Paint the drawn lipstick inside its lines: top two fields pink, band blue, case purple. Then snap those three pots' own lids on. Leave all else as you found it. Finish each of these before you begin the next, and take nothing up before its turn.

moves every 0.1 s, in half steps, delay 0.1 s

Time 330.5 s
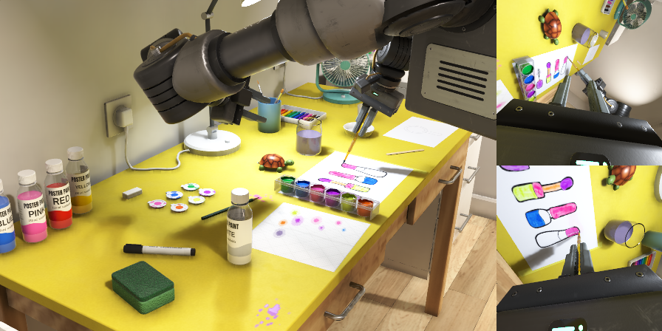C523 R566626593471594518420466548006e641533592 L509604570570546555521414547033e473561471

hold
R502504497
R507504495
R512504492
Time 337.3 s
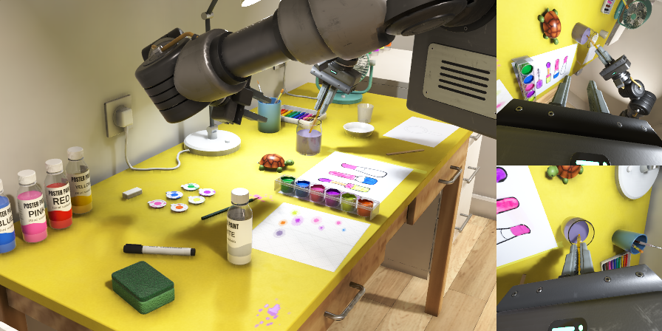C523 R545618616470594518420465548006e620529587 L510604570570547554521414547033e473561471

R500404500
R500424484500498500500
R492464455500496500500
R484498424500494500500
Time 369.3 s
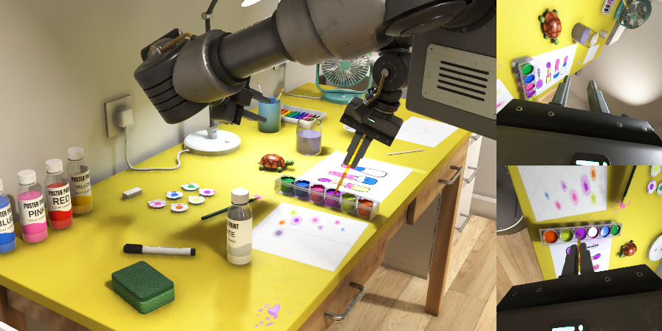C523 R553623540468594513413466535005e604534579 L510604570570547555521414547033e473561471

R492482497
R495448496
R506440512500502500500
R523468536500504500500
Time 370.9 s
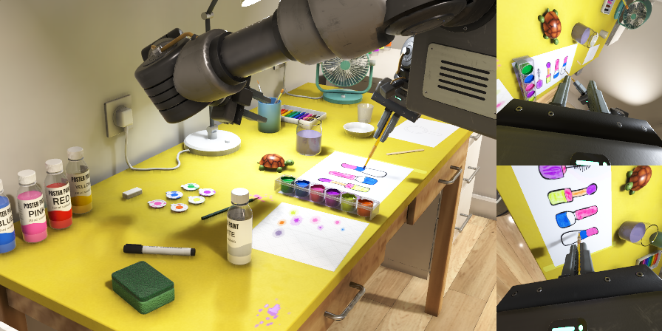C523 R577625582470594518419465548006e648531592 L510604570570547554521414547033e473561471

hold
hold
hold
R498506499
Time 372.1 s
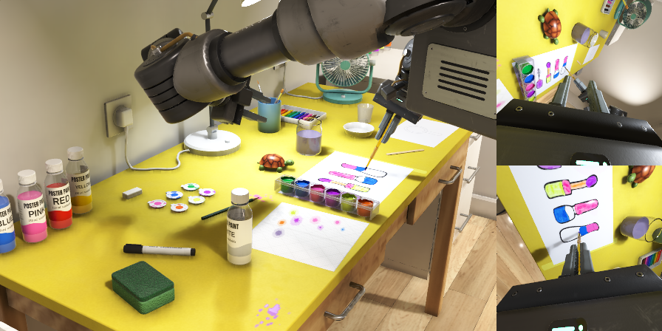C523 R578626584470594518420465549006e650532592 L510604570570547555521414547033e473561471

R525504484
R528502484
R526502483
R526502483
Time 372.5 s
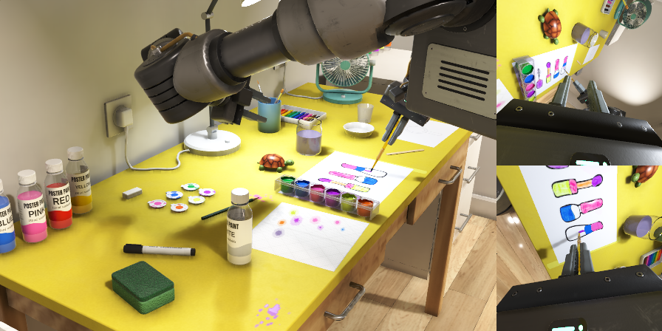C523 R582627581469593518420464549006e654533592 L510604570570547555521414547033e473561471

R525502484
R524502486
R521502489
R513504493
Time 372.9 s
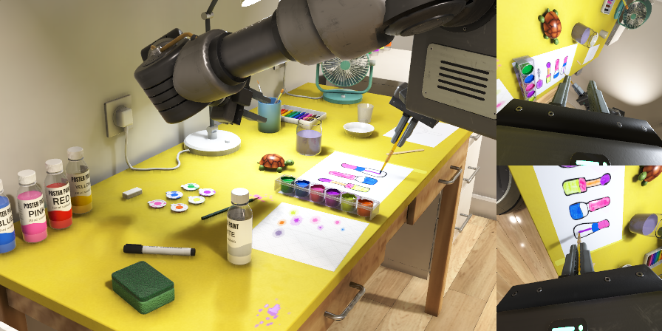C523 R587627578469593518420464548006e658533592 L510604570570547555521414547033e473561471

R507502498
R501492498
R498480496
R481476479500498500500
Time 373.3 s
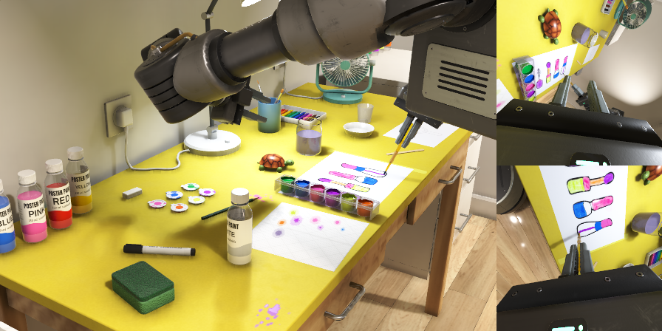C523 R589626577470594518420465549006e659533592 L510604570570547555521414547033e473561471

R461480459500496500500e438484504
R440482440500492500500
R431482430501490498500
R427480425501492498500
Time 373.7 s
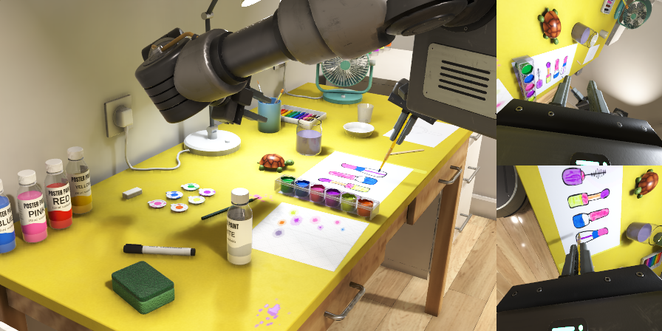C523 R582622570470594517419465547006e648530593 L510604570570547554521414547033e473561471

R428480423500492500500
R428480423498490499500
R430482424498490499500
R427480425500492500500e387482459
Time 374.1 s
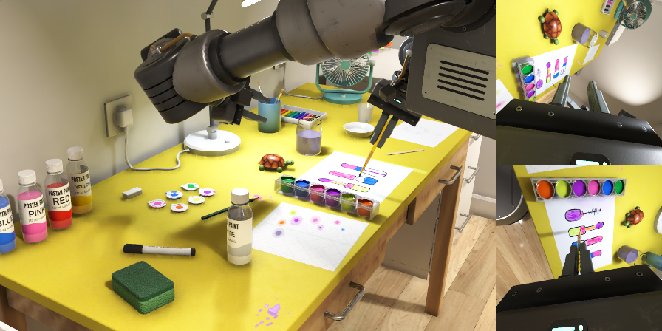C523 R568619556469594515416466541006e625528589 L510604570570547555521414547033e473561471

R430482427500492500500e396484454
R443484440500492500500e418484458
R462496457
R482528481
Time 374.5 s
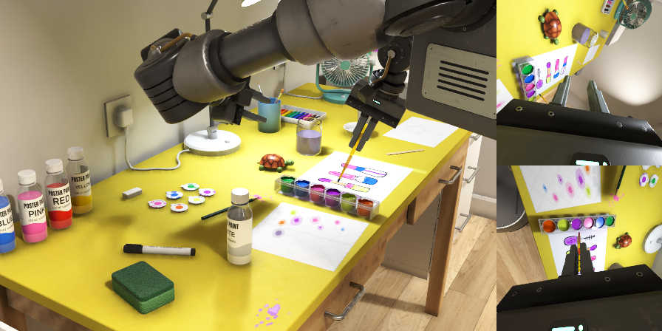C523 R554615542469594513413466536006e605526581 L509604569570546554521414547033e473561471

R495562493
R502556501
R502520501
R500466500
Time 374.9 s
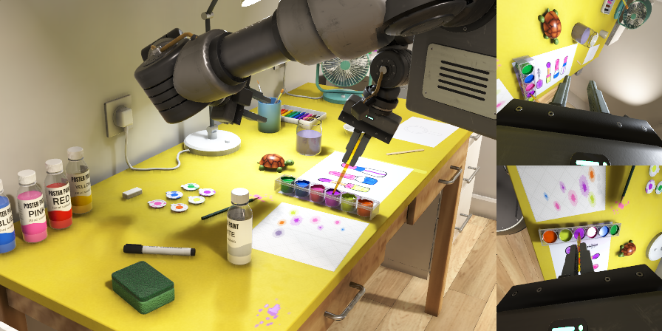C523 R552623539469594513413466536006e603533579 L510604570570547554521414547033e473561471

R503436502
R513450523500502500500
R528488548500504500500
R541514571500506500500
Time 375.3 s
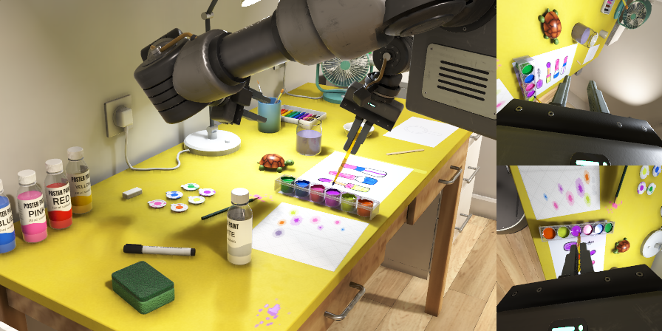C523 R553615541468594513413466536006e604526580 L509604569570546555521414547033e473561471

R548520584500508500500
R551522587500510500500
R551522587502510501500
R550522588502510501500
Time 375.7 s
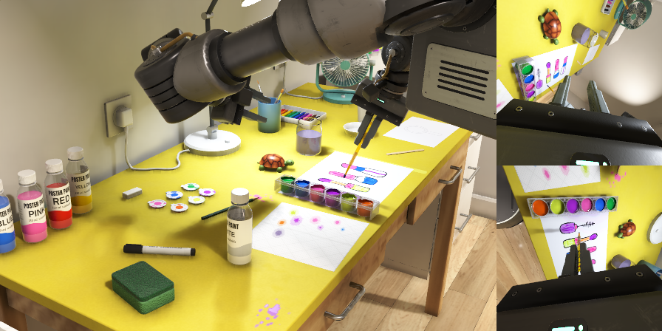C523 R561618556469594514415466541006e620528588 L510604570570547554521414547033e473561471

R550522588500510500500e595508522
R550522588499508502500e593504515
R548520584502508501500
R539516567502506501500
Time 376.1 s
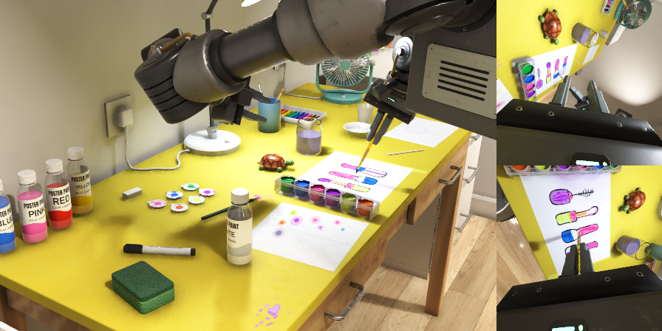C523 R571623573470594516418466546006e639530592 L510604570570547555521414547033e473561471

R528510545500506500500
R513504523
R504502508
hold
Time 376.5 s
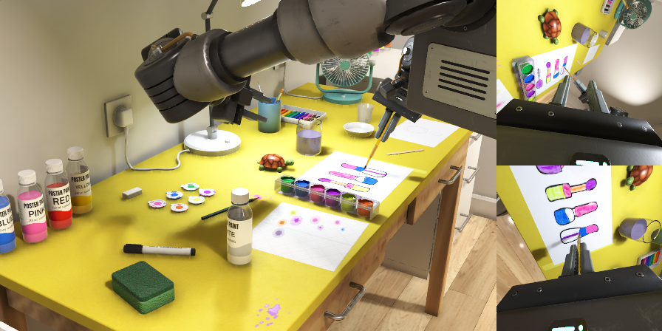C523 R578625583470594518420465549006e649531592 L510604570570547555521414547033e473561471

hold
hold
R500506500
R502512501
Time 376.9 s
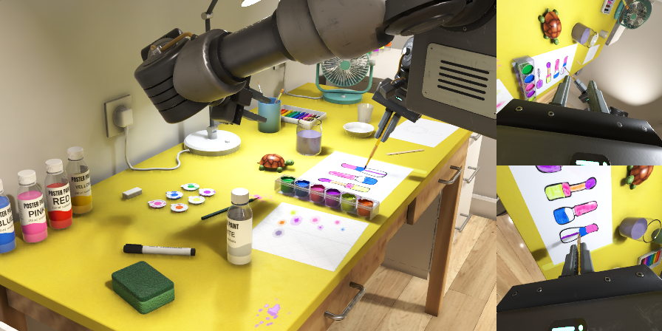C523 R578625583470594518420465549006e649531592 L510604570570547555521414547033e473561471

hold
R503504500
R505502497
R511502493
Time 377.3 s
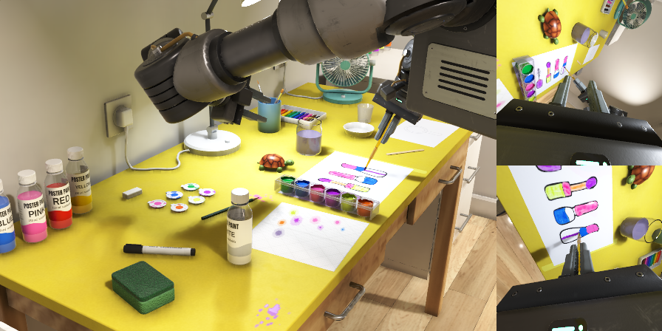C523 R578626583470594518420465549006e650532592 L510604569570547555521414547033e473561471

R518502486
R524502483
R528502481
R528502484
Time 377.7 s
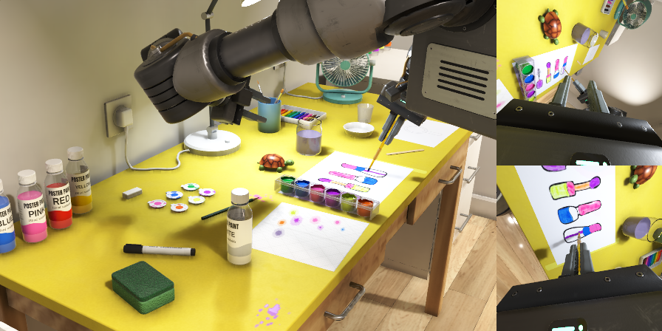C523 R580627581470593518420464549006e652532592 L510604570570547555521414547033e473561471

R527502485
R527502485
R524502486
R520502488
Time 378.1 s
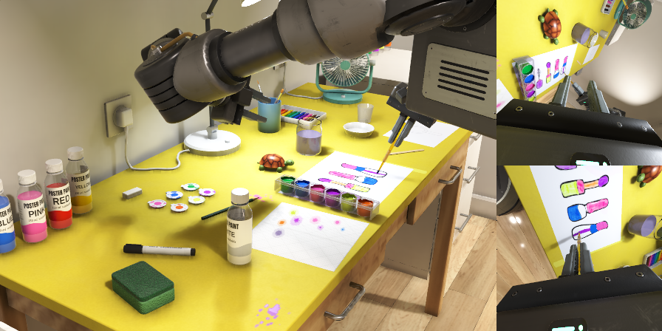C523 R585627578470593518420465549006e656533592 L510604570570547555521414547033e473561471

R512502492
R505500497
R503490500
R498480496
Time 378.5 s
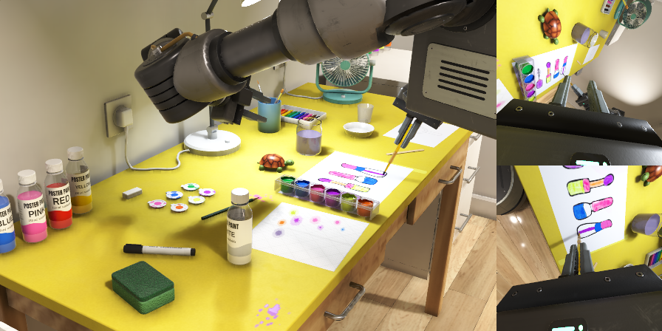C523 R588627577470594518420465549006e657533592 L510604570570547555521414547033e473561471

R481476479500498500500
R461480459500494500500e438486502
R442482441500492500500e409488499
R432482431501492498500e390490494
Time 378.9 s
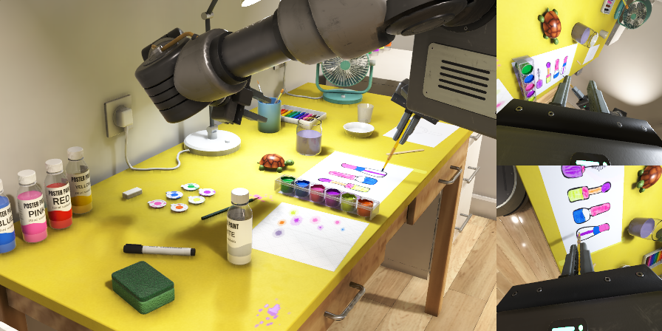C523 R585623573470594517419465548006e652530593 L510604570570547554521414547033e473561471

R427480427500492500500e385488488
R429480426500490500500
R431482425500490500500
R430480424500490500500
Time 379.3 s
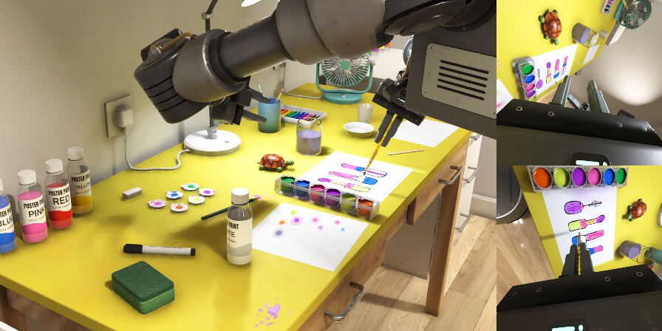C523 R571619559469594516416466543006e630528591 L510604570570547554521414547033e473561471

R428480423500492500500
R430482427500492500500
R443486443500492500500
R463496460
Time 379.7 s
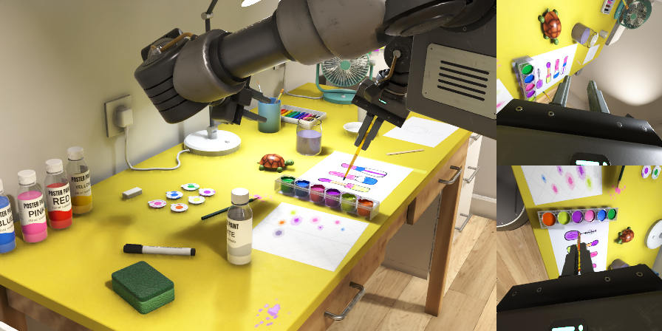C523 R557616545468594514414466538006e609526583 L510604570570547554521414547033e473561471

R482528481
R495560493
R503556500
R502520501
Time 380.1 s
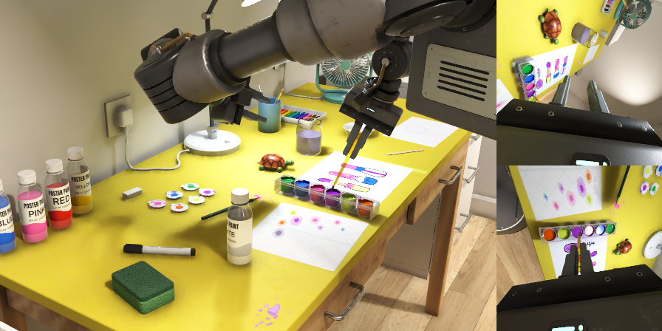C523 R552620539468594513413466536006e603530579 L510604569570547555521414547033e473561471

R500466500
R502436504e496440505
R516452528500502500500
R534490557500506500500
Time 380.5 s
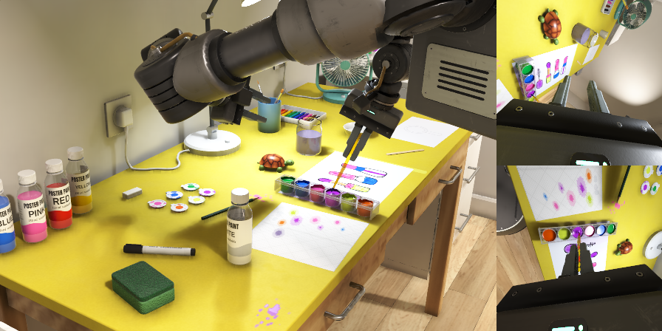C523 R552617540468594513413465536006e603528580 L509604570570547555521414547033e473561471

R550520585498510499500
R559526603500510500500
R564528609500510500500
R562526608502510501500
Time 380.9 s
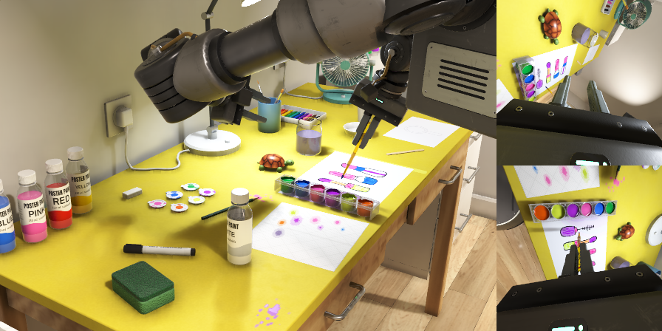C523 R560618554469594514415466540006e619527587 L510604570570547554521414547033e473560471

R562526608500512500500
R559526603500512500500e600506515
R548522584500510500500
R531514558502506501500
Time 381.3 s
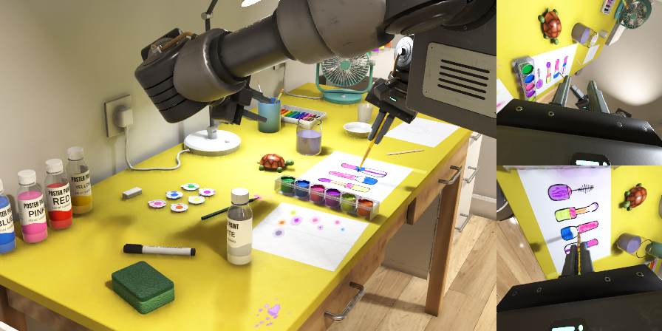C523 R573623575470594517418466547006e641530592 L510604570570547555521414547033e473561471

R515506527
R505502509
hold
hold
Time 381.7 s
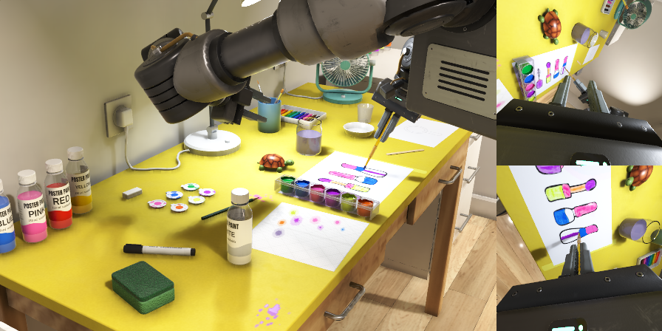C523 R577625583470594518420465548006e648531592 L510604570570547555521414547033e473561471

hold
R500506500
R500510500
R501510498
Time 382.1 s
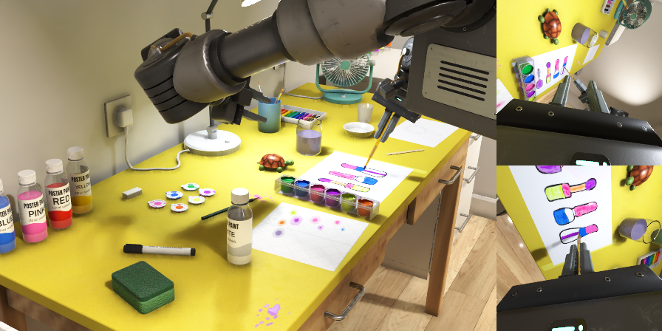C523 R577626583470594518420465549006e648531592 L510604570570547555521414547033e473561471

R502504497
R505502494
R510502490
R517502485
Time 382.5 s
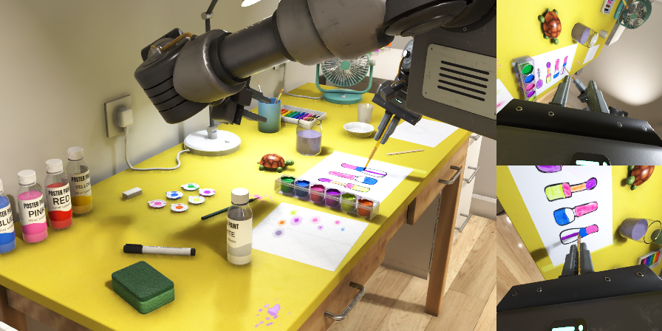C523 R577627583470593519420464548006e649532592 L510604570570547555521414547033e473561471

R524502483
R526502480
R526502483
R526502483
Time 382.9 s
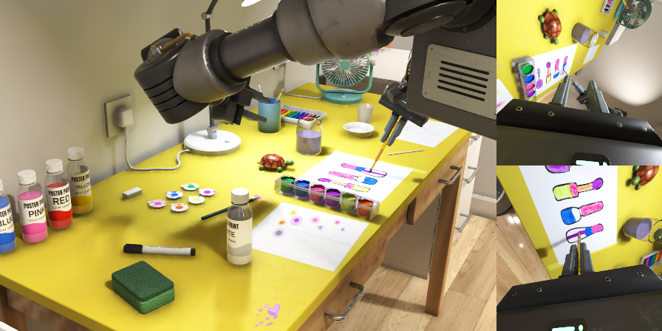C523 R581627580470593519420464548006e651532592 L510604570570547555521414547033e473561471

R525502484
R524502486
R521502489
hold
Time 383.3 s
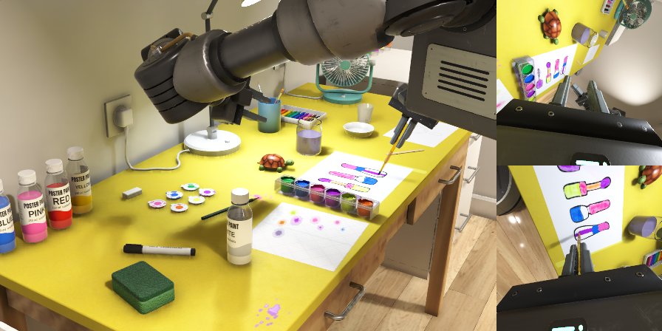C523 R586627577469593519420464548006e655533592 L510604570570547555521414547033e473561471

R505498497
R501478498
R495458496
R475458477500498500500
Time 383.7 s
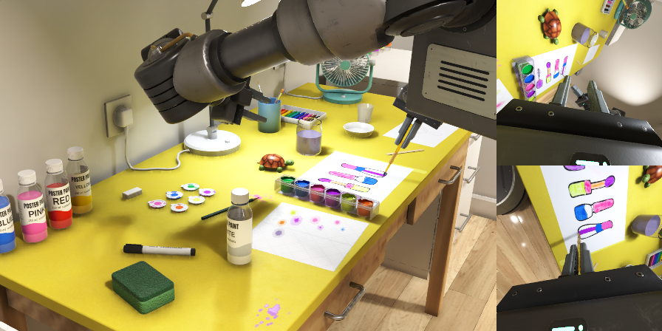C523 R588626576470594518420465548006e656532592 L510604570570547554521414547033e473561471

R453474450500494500500e425482502
R430484427500490500500e387488495
R418486417498490499500e367490484
R413484411498490499500e357488474
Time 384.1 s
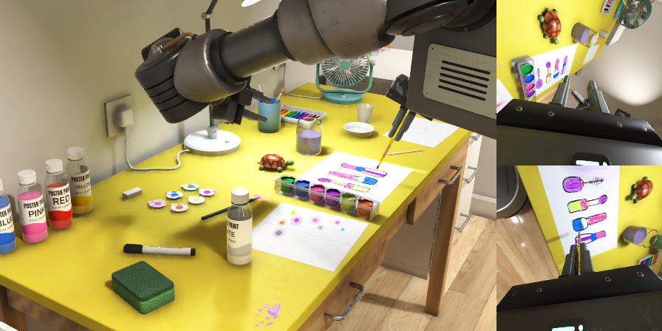C523 R580619568469594517418465546006e644527593 L510604570570547555521414547033e473561471

R412484408500490500500
R414484406500488500500
R415484410500488500500
R433486429500490500500
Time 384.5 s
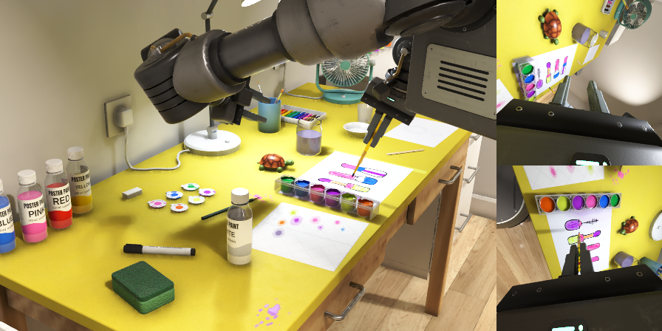C523 R560616548469594514414466539006e610525584 L510604570570547554521414547033e473561471

R453496453500494500500
R479530478
R493562492
R502554501
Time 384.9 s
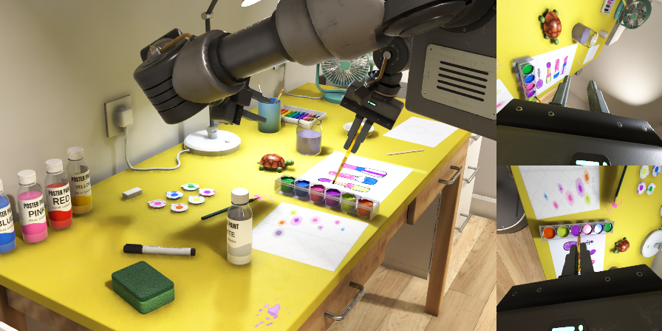C523 R552616540469594513413466536006e602526579 L509604569570546555521414547033e473561471

R502520501
R500468500
R503438502
R516450528500502500500
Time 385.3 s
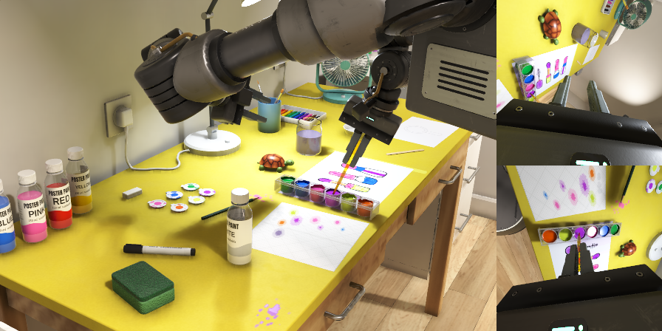C523 R552622540468594513413466536006e603531579 L510604570570547554521414547033e473561471

R534488557500506500500e558482533
R550520585500510500500e588504544
R556526600500510500500
R561528607500510500500
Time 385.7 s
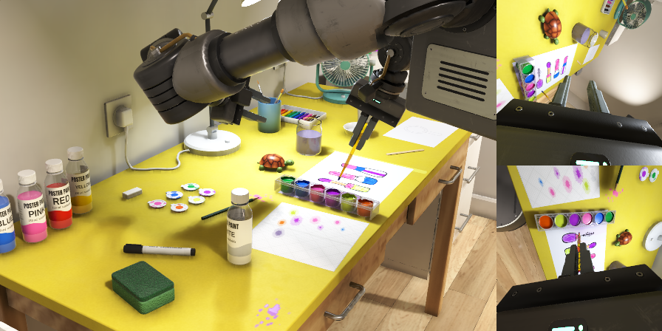C523 R557617549469594514414466539006e612526585 L509604569570546555521414547033e473561471

R559526606500512500500
R559526606502512501500
R557526602502512501500
R548522581
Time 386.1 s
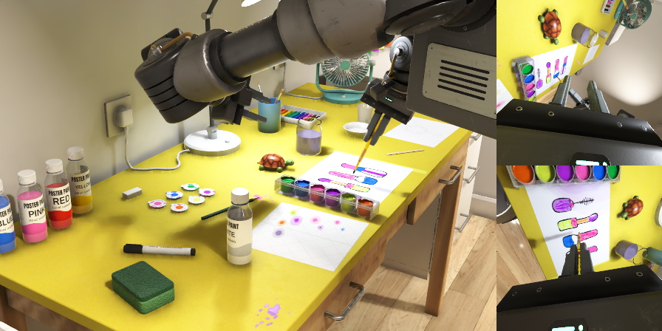C523 R569622570470594516418466545006e635529591 L510604570570547555521414547033e473561471

R534514557500506500500
R515506530
hold
hold
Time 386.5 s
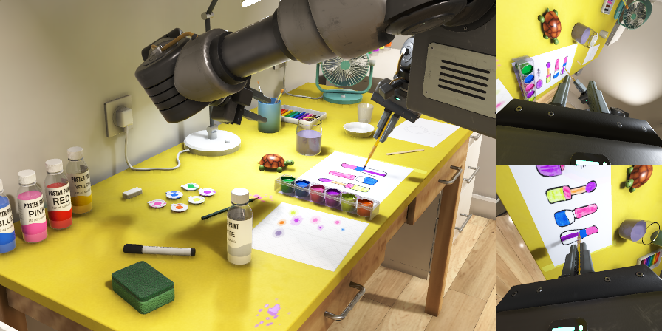C523 R577625582470594518420465549006e647530592 L510604570570547554521414547033e473561471

hold
hold
R500506500
R500510500
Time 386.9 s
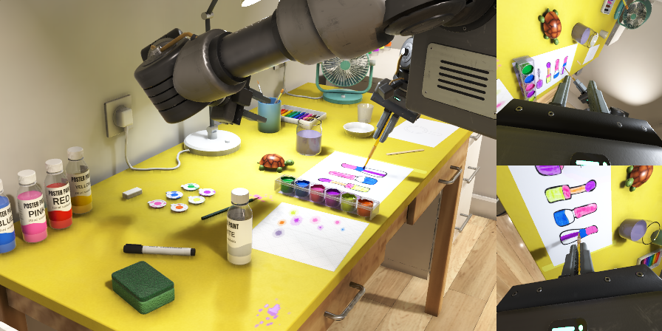C523 R577625582471594518420465549006e647530592 L510604570570547555521414547033e473561471

R501510498
hold
R505502494
R509502489
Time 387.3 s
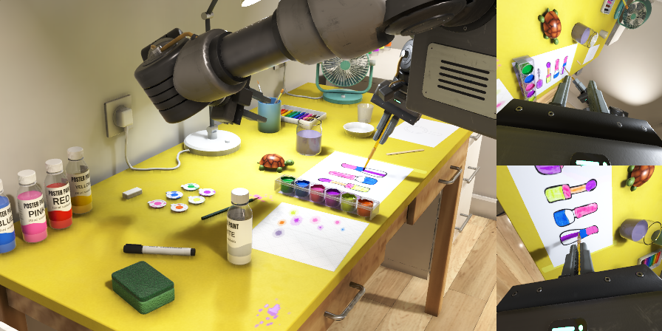C523 R577626582470594518420465549006e647531592 L510604570570547555521414547033e473561471

R516502482
R522502482
R526502480
R525502481
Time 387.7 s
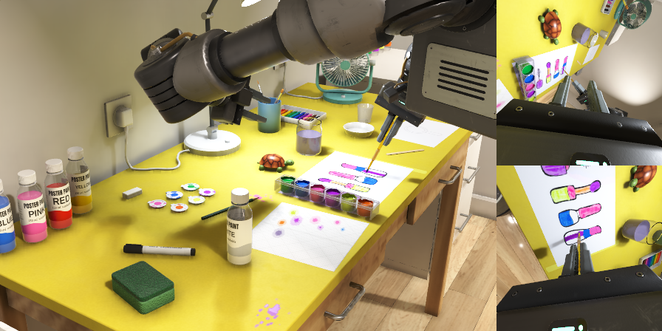C523 R579627580470594518420465548006e649532592 L510604570570547555521414547033e473561471

R525502481
R526502483e513494503
R526502487
R521502489
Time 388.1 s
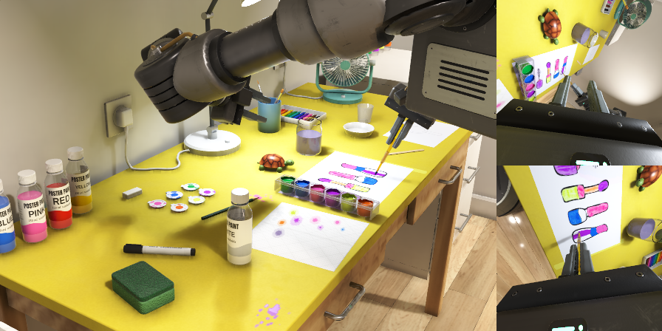C523 R584627576469593519420464548006e653532592 L510604570570547554521414547033e473561471

R514502496
R507500498
R502490501
R497478498
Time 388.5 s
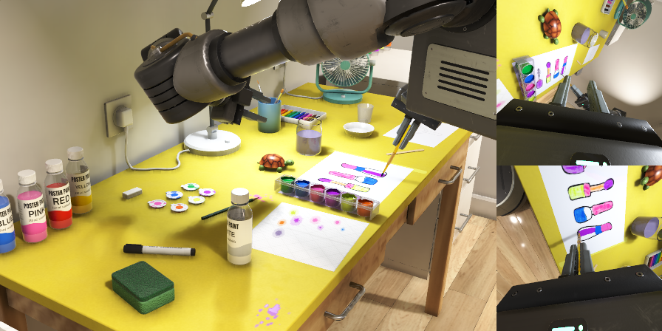C523 R587627575470594518420465549006e655532592 L510604570570547555521414547033e473561471

R476474476500498500500
R454478451500494500500
R432480428500490500500
R419478418500488500500
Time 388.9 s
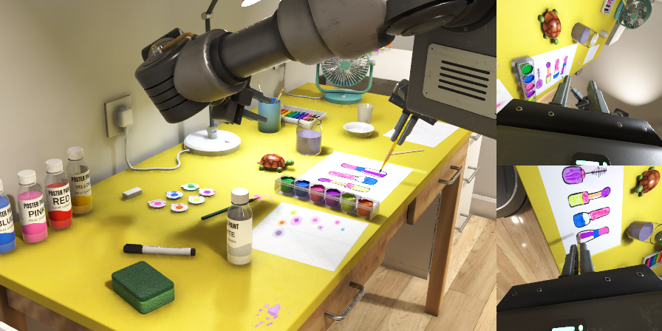C523 R583623571470594517419465547006e648529593 L510604570570547554521414547033e473561471

R414476412500488500500e362482475
R413476411500490500500
R414476409500490500500
R419478413498490499500
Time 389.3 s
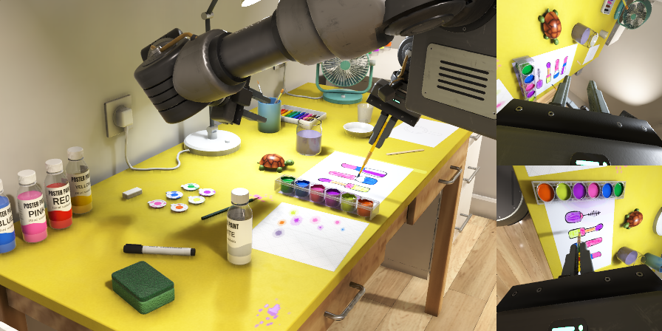C523 R566618555469594515416465541006e622526588 L510604570570547554521414547033e473561471

R437480432500490500500
R456492455
R477528477500496500500
R493562492
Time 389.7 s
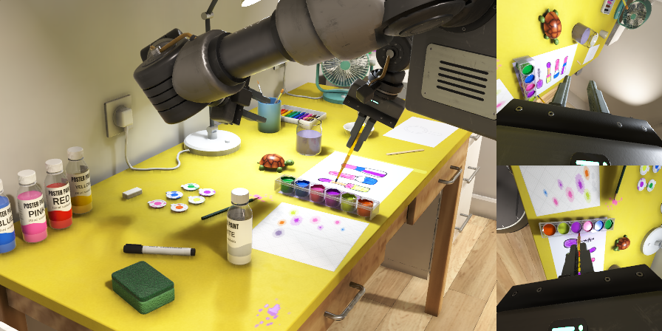C523 R553615541468594513413466536006e603524580 L509604569570546555521414547033e473561471

R502556501
R502518501
R500466500
R503436502
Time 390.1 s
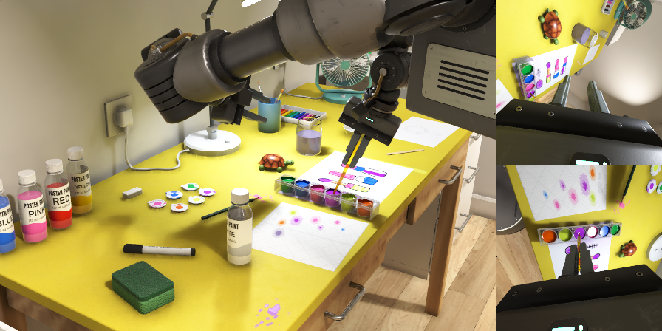C523 R552623540469594513413466535006e603532579 L510604570570547554521414547033e473561471

R515452527500504500500e521450519
R532490556500506500500
R547520586500510500500
R556526600500510500500
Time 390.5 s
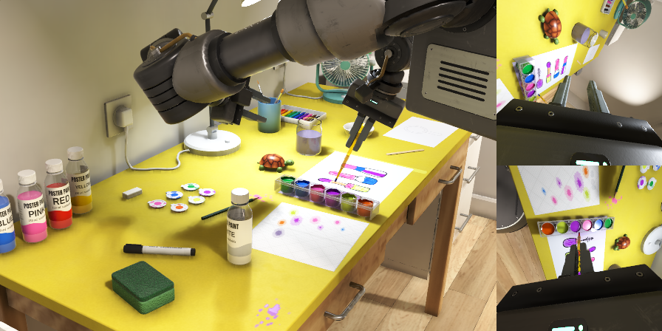C523 R555615544469594513414466537006e607524582 L509604569570546555521414547033e473561471

R559528606500512500500
R559526606502512501500
R559528606502512501500
R557526602502510501500
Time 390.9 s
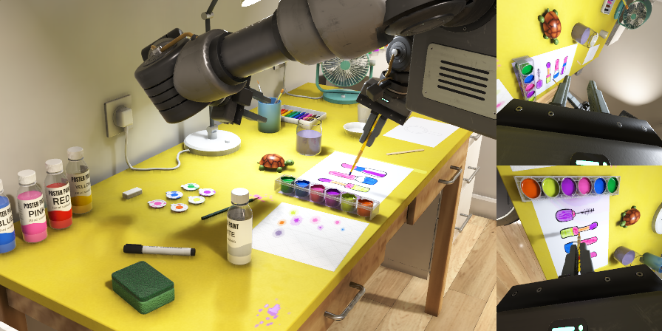C523 R566621564470594516417466544006e629528590 L510604570570547554521414547033e473561471

R545520582500508500500
R531514555500506500500
R515506527
hold
